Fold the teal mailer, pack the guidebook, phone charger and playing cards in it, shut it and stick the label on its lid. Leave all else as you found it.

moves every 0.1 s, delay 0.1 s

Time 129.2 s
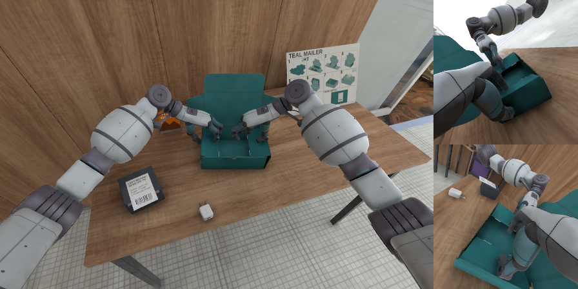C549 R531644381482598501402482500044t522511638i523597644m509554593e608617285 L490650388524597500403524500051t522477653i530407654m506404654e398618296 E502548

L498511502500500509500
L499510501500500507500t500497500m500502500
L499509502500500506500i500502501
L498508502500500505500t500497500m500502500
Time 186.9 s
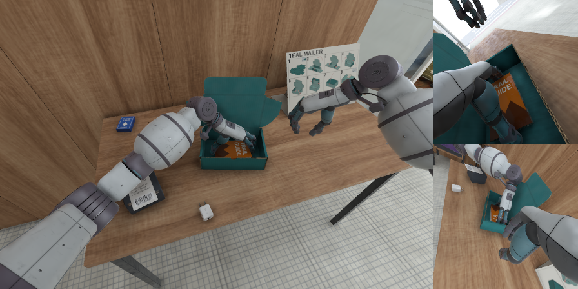C549 R579622371500600500407500537031t521532653i529583654m506584655e638603266 L517662382502600501401502490119t522529643i531358647m506359648e417623300 E502548

Lt499506496i499492493m500491494
Lt500503498i499496496m499493495
Lt500499501i500499500
L500494500i500502501m500501501
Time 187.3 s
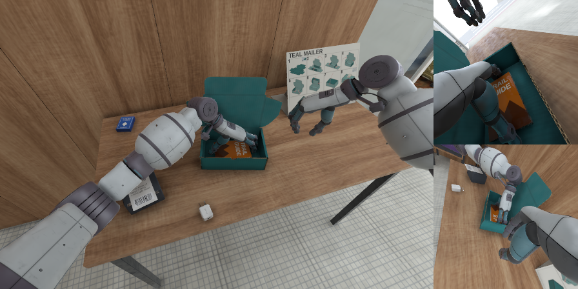C549 R579622371500600500407500537031t521532653i529583654m506584655e638602266 L517663381500600500400500490119t520534640i530352641m506350641e417623300 E502548

L500488500t501497501m500503502
L500478500
L500471499
L500459498
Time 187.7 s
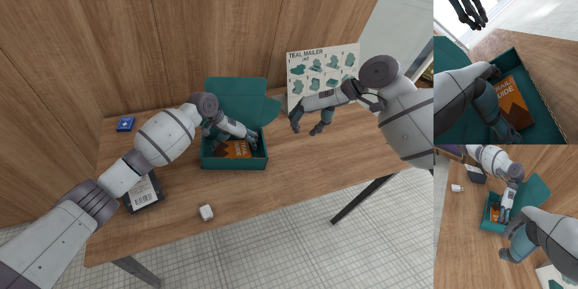C549 R579622371500600500407500537031t521532653i529583654m506584655e638602266 L517659382500600500400500490119t522531642i530354642m506352643e417621301 E502548

L500453497
L500455494t500501500
L500465492
L500480495
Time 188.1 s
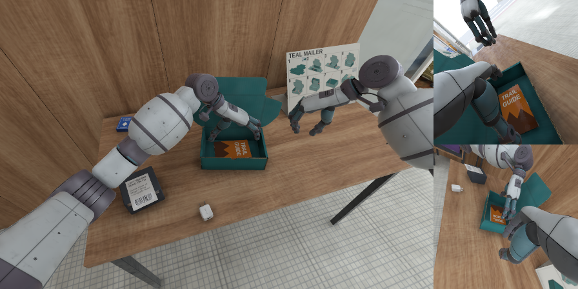C549 R579622371500600500407500537031t521532653i529583654m506584655e638602266 L517641380500600500400500490119t521530642i530354642m506353643e415616305 E502548

L500492498
L500500500
hold
hold
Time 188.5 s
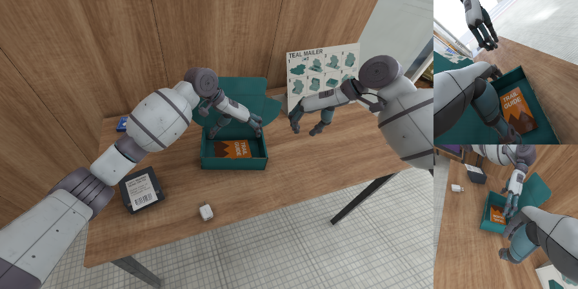C549 R579622371500600500407500537031t521532653i529583654m506584655e638602266 L517636379500600500400500490119t521531642i530354642m506353643e415615306 E502548

L497495493500499501500t500496502i500502502m500503502
L493491485500497502500t500493505i500506505m500506505
L487492473499496504500t500490506i500509507m500509507
L482497463498494506500t500491505i500511507m500511507
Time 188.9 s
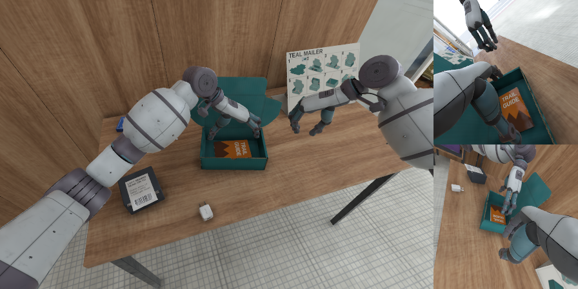C549 R579622371500600500407500537031t521532653i529583654m506584655e638602266 L515634375498600500401498488119t521526645i530357645m506357646e413615305 E502548

L480500456498493507500i500511507m500512507
L479500455498493507500t500496502i500511505m500511504
L480500455497493507500t500496503i500511504m500511503
L480500455497493507500t500495503i500511502m500511501
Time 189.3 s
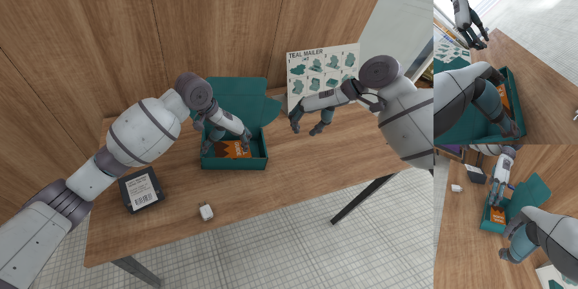C549 R579622371500600500407500537031t521532653i529583654m506584655e638602266 L506633358489599498403488479119t521518649i530370653m506371654e403617299 E502548

L479501455497493507500t500492503i500508501m500511500
L479502455497493507500t500490503i500508500m500511500
L479501455497493507500t500489502i500508500m500511500
L480502455497493507500t500491501i500510500m500511500
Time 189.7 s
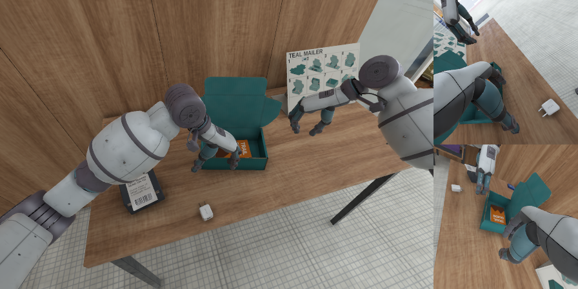C549 R579622371500600500407500537031t521532653i529583654m506584655e638602266 L497633340480598493407479470105t521509653i530383655m506385655e393619292 E502548

L480507458497494507500t500491500i500511500m500511500
L483513462497495506500t500491500i500511500m500511500
L488520476498496504500t500491500i500510500m500505500
L496523490t500491500i500504500m500504500
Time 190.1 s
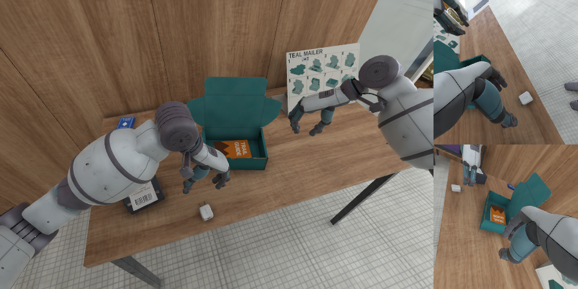C549 R579622371500600500407500537031t521532653i529583654m506584655e638602266 L490636323472595489412470463079t521497654i530396655m506399655e386620285 E502548

L499517499t500491500i500503500
Lt500491500
Lt500499500i500504500m500502500
Lt501486499i500513499m500506499
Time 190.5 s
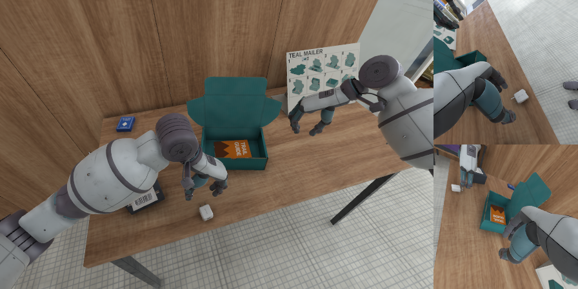C549 R579622371500600500407500537031t521532653i529583654m506584655e638602266 L489642322472595488413469462065t521486654i530400655m506401655e384622281 E502548

Lt500500499i501500500m500499500
L502505495501500499500t500500499i500497500m500499500
L506514486502499496500t500503500i500493500m500497500
L507524480503498493500m500499500
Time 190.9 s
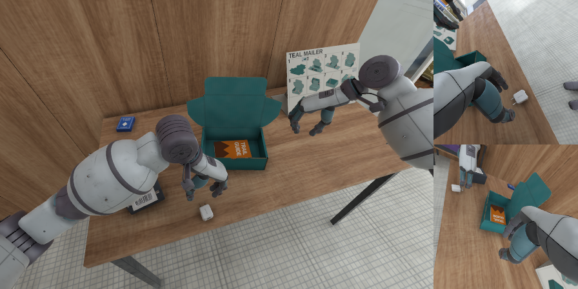C549 R579622371500600500407500537031t521532653i529583654m506584655e638602266 L489643321473595489413470462062t521484653i530402655m506402655e384622280 E502548

L506531481504498490500t500499500
L503531487505498490500
L500525493504499492500
L499518498503500494500
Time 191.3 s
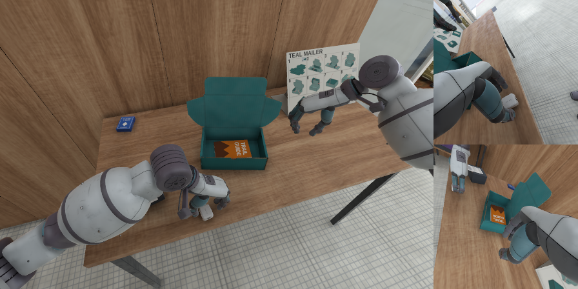C549 R579622371500600500407500537031t521532653i529583654m506584655e638603266 L492654315483598492411482458062t522483653i530401654m506401654e378627267 E502548

L499516500502500495500
L499512500502500496500
L499506500
hold
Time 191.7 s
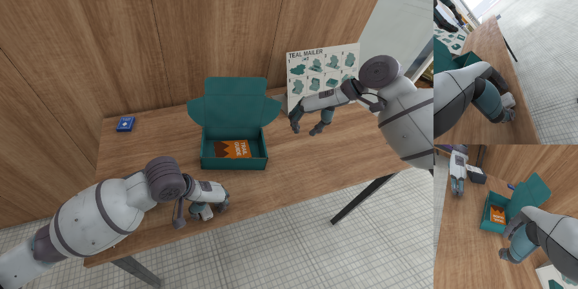C549 R579622371500600500407500537031t521532653i529583654m506584655e638603266 L492660315491600496410491458061t522483653i530402654m506401654e374628260 E502548

hold
hold
Lt500496500i500503500m500503500
Lt500493500i500506500m500507500
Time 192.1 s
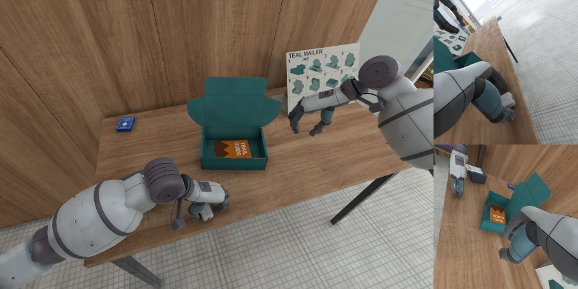C549 R579622371500600500407500537031t521532653i529583654m506584655e638603266 L492660315492600497410492458061t522483653i530402654m506401654e373628259 E502548

Lt500490500i500510500m500510500
Lt500489500i500511500m500511500
Lt500490500i500511500m500511500
Lt500491500i500511500m500511500
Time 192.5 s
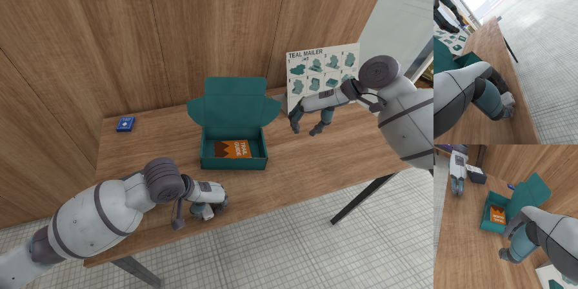C549 R579622371500600500407500537031t521532653i529583654m506584655e638603266 L492660315492600497410492457041t522472653i530410654m506413655e373628258 E502548

Lt500491500i500511500m500510500
Lt500501500m500501500
Lt500496499i500500499m500501499
Lt500491498i500501499m500502498
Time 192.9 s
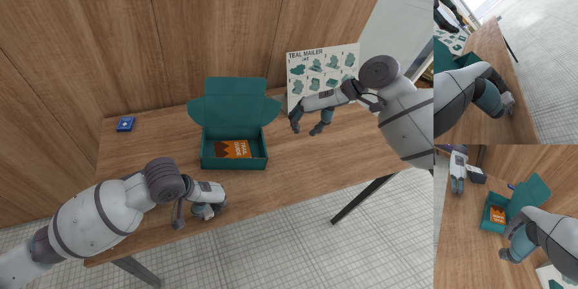C549 R579622371500600500407500537031t521532653i529583654m506584655e638603266 L492660315492600497410491457033t522471654i530417655m506418655e374628259 E502548

Lt501486497i500503499m500503498
Lt501488497i500504499m500504498
L499500500499500502500t500488497i500507498m500506498
L500494500498500503500
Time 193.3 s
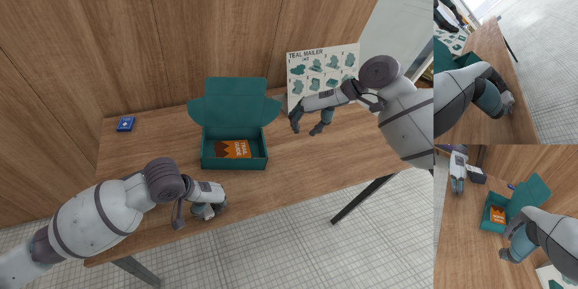C549 R579622371500600500407500537031t521532653i529583654m506584655e638602266 L492660315492600496410491457031t522468653i530416654m506417655e374628259 E502548

L501484501497500506500i500507499
L502473501496500509500
L503466501495500511500
L503464501495500512500
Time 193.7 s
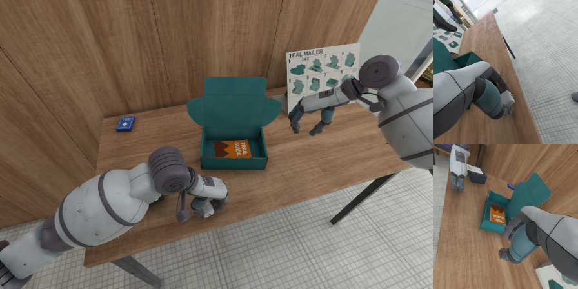C549 R579622371500600500407500537031t521532653i529583654m506584655e638602266 L492654315485599493411483458031t522468653i530416654m505417655e377627265 E502548

L502471501496500509500
L501484501497500505500
hold
hold
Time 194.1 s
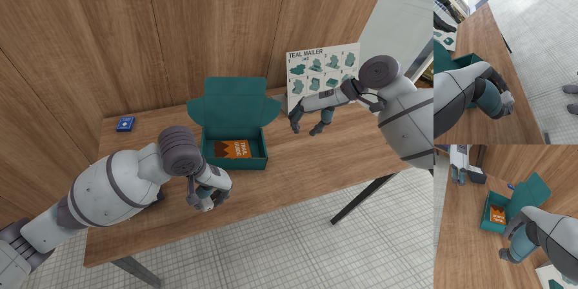C549 R579622371500600500407500537031t521532653i529583654m506584655e638602266 L492643315473596488414471459031t522468653i530416655m505417655e385625278 E502548

hold
L500487501
L501475506
L503473523501502498500
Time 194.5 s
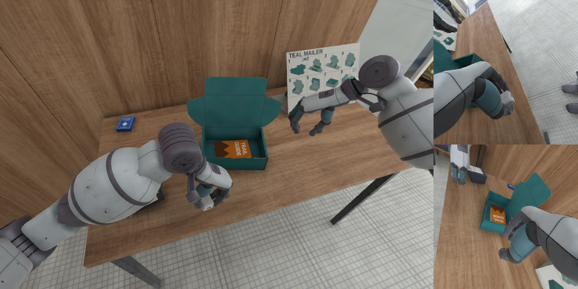C549 R579622371500600500407500537031t521532653i529583654m506584655e638602266 L492640315473596487414470459031t522468653i530416655m505417655e385625279 E502548

L505482541501503497500
L506490554501503496500
L507496558502503496500
L507499559502503495500
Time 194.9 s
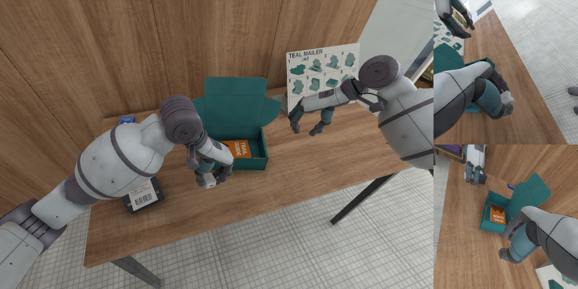C549 R579622371500600500407500537031t521532653i529583654m506584655e638602266 L494633332477597489411475462031t522468653i530416655m505417655e389620287 E502548

L507500558503503495500
L506500558503503495500
L506500558503504495500
L506500559503504495500
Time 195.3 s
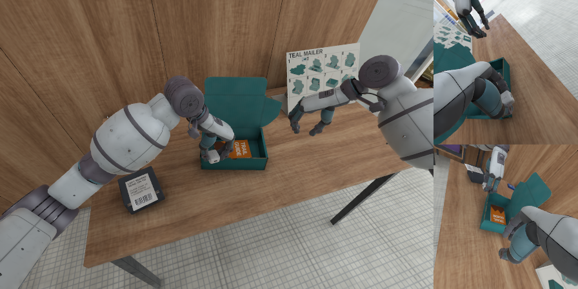C549 R579622371500600500407500537031t521532653i529583654m506584655e638602266 L498633355483598493408481466031t522468653i530416655m505417655e395617295 E502548

L507501558503503495500
L506507557503503496500
L506516551503503496500
L504529535
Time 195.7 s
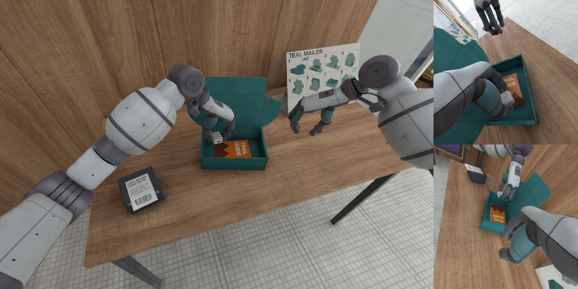C549 R579622371500600500407500537031t521532653i529583654m506584655e638602266 L501635379489599495405488470031t522468653i530416655m505417655e403613303 E502548

L502539516
L500536504
L500526500
L500517499
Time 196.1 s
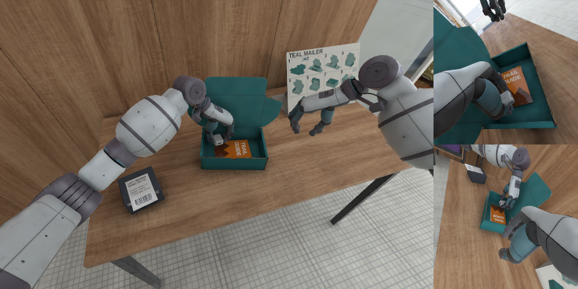C549 R579622371500600500407500537031t521532653i529583654m506584655e638602266 L501648385490599497405490471031t522468653i530416655m505417655e408616303 E502548

L500516499
L500516500
L500514500
L500509500
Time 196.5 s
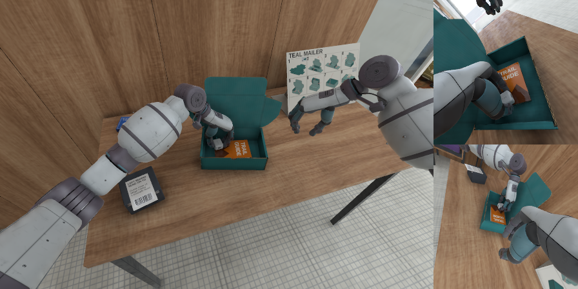C549 R579622371500600500407500537031t521532653i529583654m506584655e638602266 L502655385490599497405490471031t522468653i530416655m505417655e408618301 E502548

hold
hold
L500502500500501500500
hold
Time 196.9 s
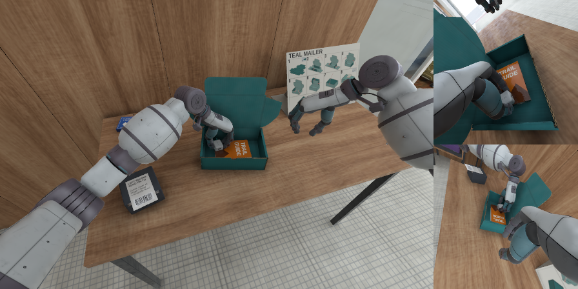C549 R579622371500600500407500537031t521532653i529583654m506584655e638603266 L502656386491600497405490471031t522469653i530416654m505417655e408619300 E502548

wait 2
Lt500494499i500503499m500503499
Lt500499500i500501500m500501500
Lt500501500i500499500m500499500
hold
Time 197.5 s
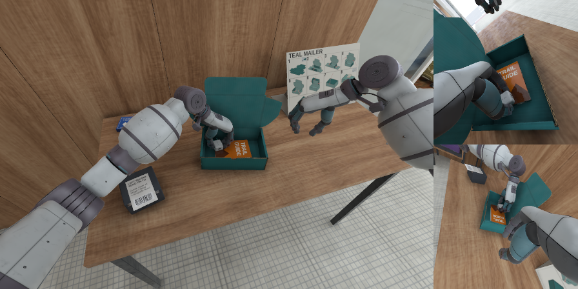C549 R579622371500600500407500537031t521532653i529583654m506584655e638602266 L502656385491600498405491471032t521470653i530416654m505417655e408619300 E502548

Lt500500499i500498500m500498500
Lt500500499i500497500m500498500
Lt500504500i500493501m500495500
Lt500507501i500489501m500492500
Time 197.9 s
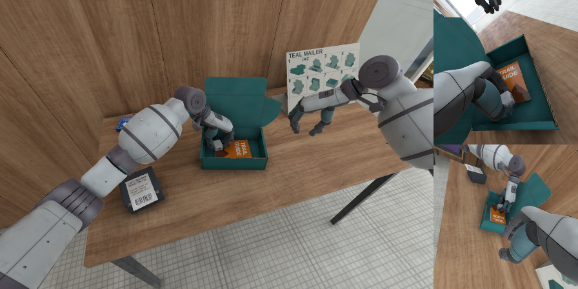C549 R579622371500600500407500537031t521532653i529583654m506584655e638602266 L502656385491600498405491471035t521471653i530416654m505415655e408619300 E502548

Li500488501
Lt500502500i500488500
hold
Li500493501
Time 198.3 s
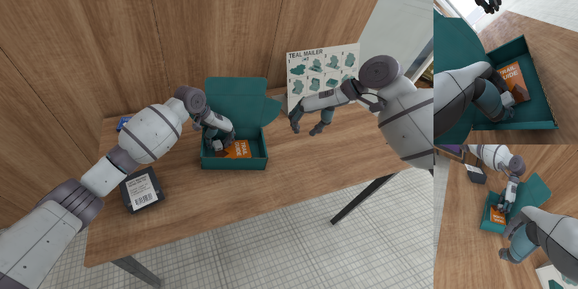C549 R579622371500600500407500537031t521532653i529583654m506584655e638602266 L502655386491600498405491471049t521477654i530408654m505408655e408619300 E502548

L500500500
L500495500
L500488500
L500479500i500502500
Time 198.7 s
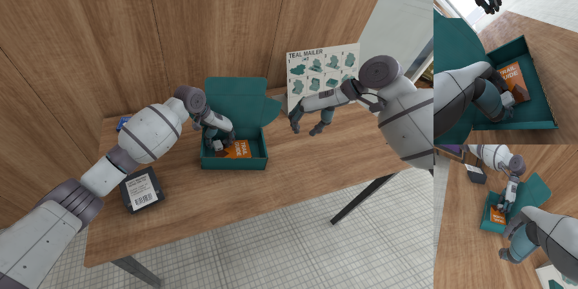C549 R579622371500600500407500537031t521532653i529583654m506584655e638603266 L502655385491600497405491471050t521476653i530403655m505408655e408619301 E502548

L500470499i500505499
L500461498i500506499
L500459496
L500465493
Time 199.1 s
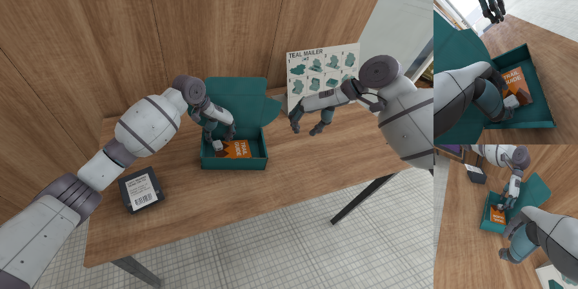C549 R579622371500600500407500537031t521532653i529583654m506584655e638602266 L502644385491600498405491471049t521477653i530406654m505408655e408615303 E502548

L500478492
hold
hold
hold
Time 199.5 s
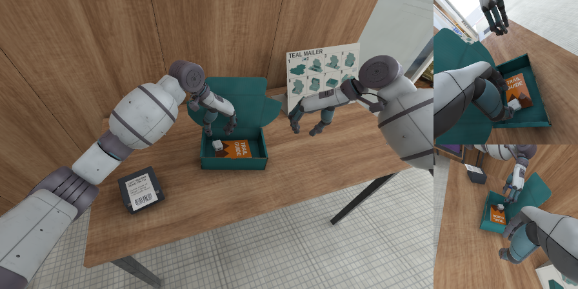C549 R579622371500600500407500537031t521532653i529583654m506584655e638603266 L502633383491600498405491471049t521477653i530407654m505408655e406612305 E502548

hold
L483499498501495499500t500502500i500498500m500498499
L464499494502490498500t500506500i500494500m500494499
L448500492504486497500t500509500i500491500m500491500
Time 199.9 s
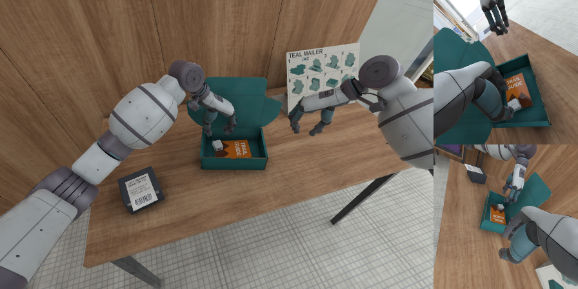C549 R578622371500600500407500537031t521532653i529583654m506584655e638602266 L500633382491600498405491469049t521477653i530407654m505407655e405612304 E502548

L445501491504485497500t500511500i500489500m500489500
L443501491504484497500t500512500i500489500m500489500
L444501491504484497500t500512500i500489500m500489500
L444501492504484497500t500512500i500489500m500489500
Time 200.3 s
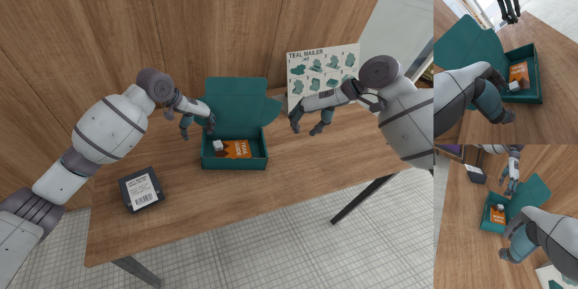C549 R579622371500600500407500537031t521532653i529583654m506584655e639602266 L479633380495600502413497450073t521488653i530395654m505395654e387615291 E502548

L444500493504484497500t500511500i500489500m501489500
L444500498504484497500t500511500i500489500m501489500
L444501503505484497500t500509500i500491500m500491500
L445501511505483497500
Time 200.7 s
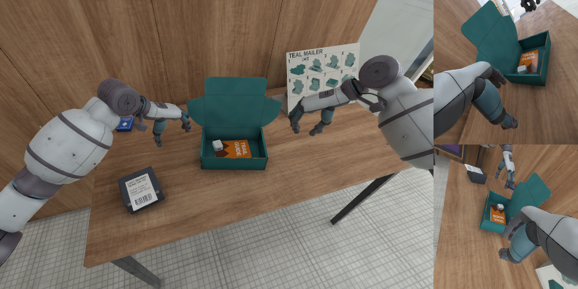C549 R579622371500600500407500537031t521532653i529583654m506584655e638603266 L456633378499600507427504432102t521503653i530381654m506381654e370615274 E502548

L447501517504483497500
L451500524504483498500m500499500
L453501529504484498500
L456500534505484498500
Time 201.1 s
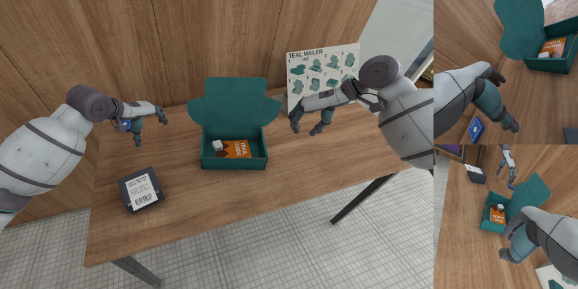C549 R579622371500600500407500537031t521532653i529583654m506584655e638602266 L437633383501599512443511419112t521508653i530375654m506376654e362614264 E502548

L456501536505484497500
L457501536505484498500
L457501536505484498500
L458500536505484498500
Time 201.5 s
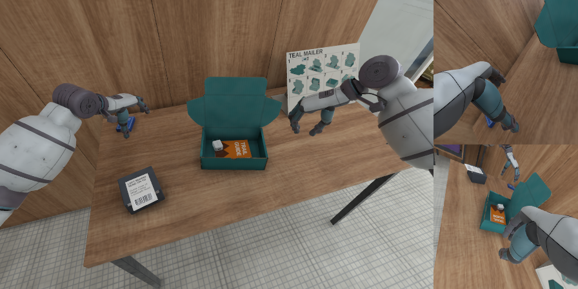C549 R579622371500600500407500537031t521532653i529583654m506584655e638602266 L416633398501598519466518408113t521509653i530375654m506376654e363614264 E502548

L458500536505484498500
L458500536505484498500
L458501536505484498500
L459505535505484498500
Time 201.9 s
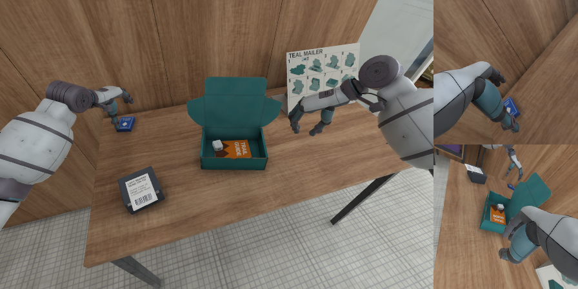C549 R579622371500600500407500537031t521532653i529583654m506584655e638602266 L399633413500597525487525404113t521509653i530375654m506376654e366616268 E502548

L463511533505486498500
L476520522503491499500
L489524511502495500500
L498519503
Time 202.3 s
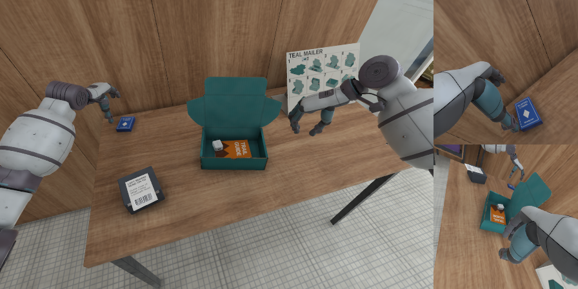C549 R579622371500600500407500537031t521532653i529583654m506584655e638602266 L384637425499595530506530405113t521509653i530375654m506376654e372617274 E502548

hold
hold
L501500500
L501501500
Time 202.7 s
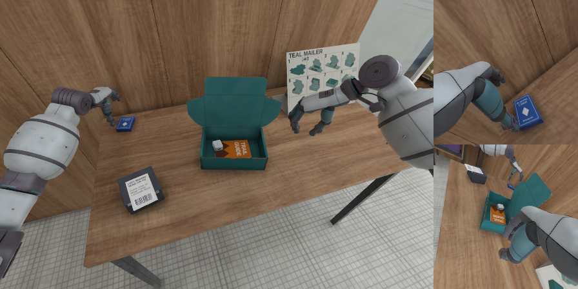C549 R579622371500600500407500537031t521532653i529583654m506584655e638602266 L383642426498595530508531405113t521509653i530375654m506376654e374619274 E502548

hold
L502501500
L509509502496502500500
L517519504492503500500
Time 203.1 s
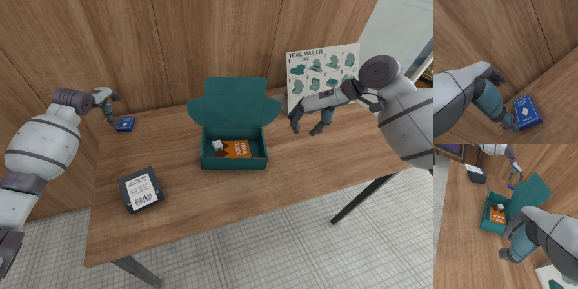C549 R579622371500600500407500537031t521532653i529583654m506584655e638602266 L384643426498595530507530405113t521509653i530375654m506376654e374619274 E502548

L518528505488503500500
L514534505486502499500
L507528504488501499500
L502520502492501500500
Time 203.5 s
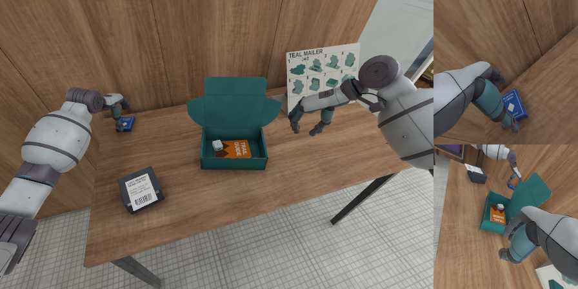C549 R579622371500600500407500537031t521532653i529583654m506584655e638602266 L391654427500599514504514401113t521509653i530375654m506376654e378618280 E502548

L500515500494500500500
L500513500495500500500
L500508501496500500500
L500503501
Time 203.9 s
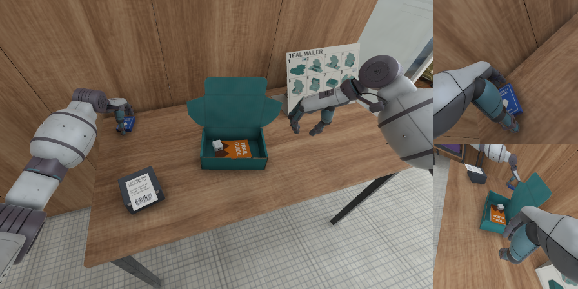C549 R579622371500600500407500537031t521532653i529583654m506584655e638602266 L391661427500600505503505400113t521509653i530375654m506376654e382616285 E502548

hold
hold
Lt501500500
Lt501496500i500504500m500504500
Lt500493500i500508500m500507500
